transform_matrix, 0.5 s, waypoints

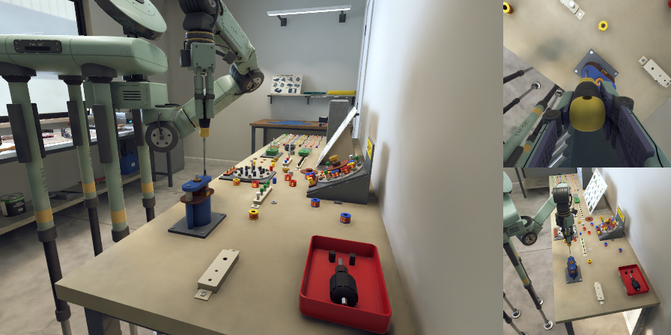R 409 -281 289, 0 0 -100, 34 -94 0, 31. Base. Camera 509 -975 331, 3 96 -26, 100 -3 1
matrix: 0.941 0.339 0.001 0.409 0.339 -0.941 -0.002 -0.281 0.001 0.002 -1.000 0.289; gripper: 0.031
base: 0.000 0.000 0.000

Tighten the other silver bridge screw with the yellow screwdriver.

matrix: 0.999 -0.049 0.001 0.409 -0.049 -0.999 0.000 -0.281 0.001 0.000 -1.000 0.286; gripper: 0.022
